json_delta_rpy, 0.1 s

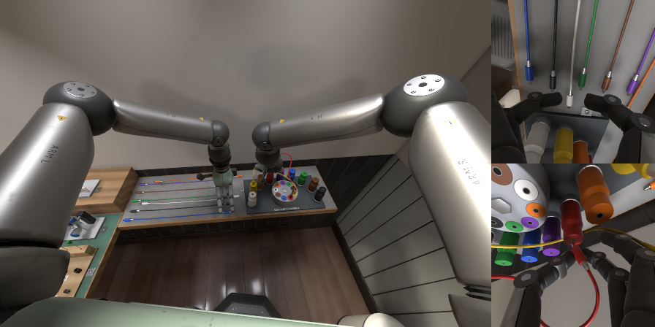R 631 -67 972, 52 -16 -84, 35 94 3, 4, tips 0 -6 142, 23 42 147, 0 17 150, -23 41 147. L 542 129 909, 0 0 -100, 97 23 0, 25, tips 0 22 129, 23 -103 129, 0 -20 131, -23 -102 129. Base. Camera 137 7 1512, 69 6 -72, 8 -100 0

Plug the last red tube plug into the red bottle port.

{"right": {"position": {"x": -2.0, "y": 1.0, "z": 9.6}, "grip": 0.00}}
